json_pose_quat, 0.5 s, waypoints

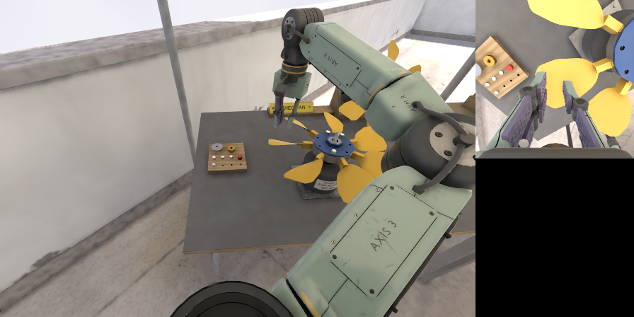R 740 -187 232, 0 0 -100, -61 -79 0, 23. Base. Camera 238 -6 559, 72 -5 -69, -7 -100 0
{"arm": {"position": [0.740, -0.187, 0.232], "rotation": [0.001, 0.947, -0.322, -0.001], "gripper": 0.023}, "base": [0.000, 0.000, 0.000]}

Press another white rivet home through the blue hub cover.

{"arm": {"position": [0.763, -0.007, 0.148], "rotation": [-0.002, 0.993, -0.119, -0.003]}}
